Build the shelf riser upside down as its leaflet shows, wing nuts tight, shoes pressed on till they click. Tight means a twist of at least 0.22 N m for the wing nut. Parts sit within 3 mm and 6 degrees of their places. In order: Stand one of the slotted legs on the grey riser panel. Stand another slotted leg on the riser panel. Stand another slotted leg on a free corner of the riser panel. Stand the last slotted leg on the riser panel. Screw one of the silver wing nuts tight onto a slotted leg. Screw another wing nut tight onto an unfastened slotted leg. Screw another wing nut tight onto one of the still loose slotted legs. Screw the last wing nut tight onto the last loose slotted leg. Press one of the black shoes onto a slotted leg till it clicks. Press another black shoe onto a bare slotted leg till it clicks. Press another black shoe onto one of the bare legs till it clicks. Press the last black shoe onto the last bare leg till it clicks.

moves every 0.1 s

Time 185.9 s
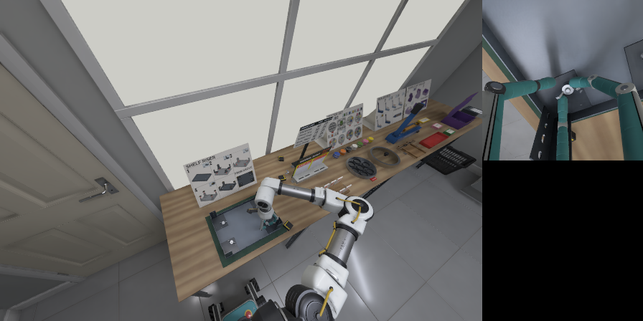C549 R535736332514599496549497587024t500482699i515509699m484509700e610655314

R498499500505534499500
R498499500505534498500i500501500e500498500
R498499501504534498500
R498499501505534498500i499504500m501496499
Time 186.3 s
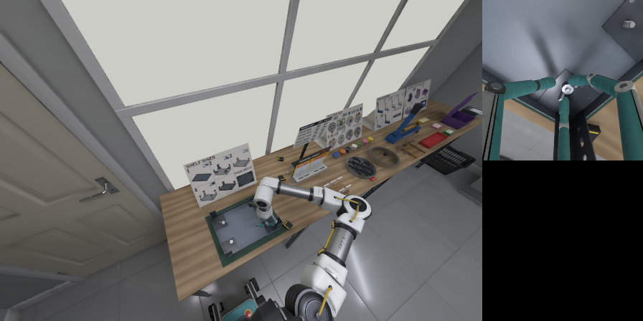C549 R534737333514599496581491559025t500482699i517506699m483513700e609655315

R498500501505534499500m501495499
R499499501505531499500i499506501m501494499
R499499500504527499500i498507501m501493499
R499499500503524499500i498509501m502491499
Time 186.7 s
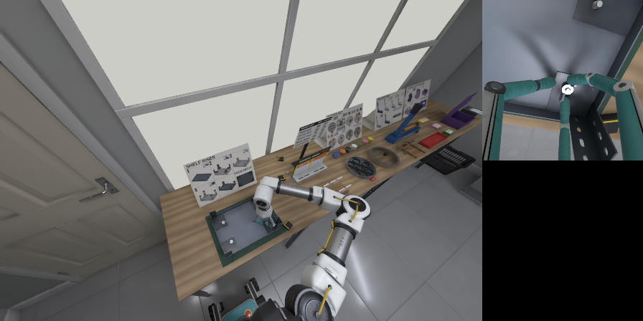C549 R533737334513599496597488519026t500482699i517504699m483514700e609655316

R499499500503522499500i498510501m502490499
R500499499503519499500i497511501m502489499
R500499499502515499500i497512500m502487498
R500499499502512500500i497514500m502486498e502498498
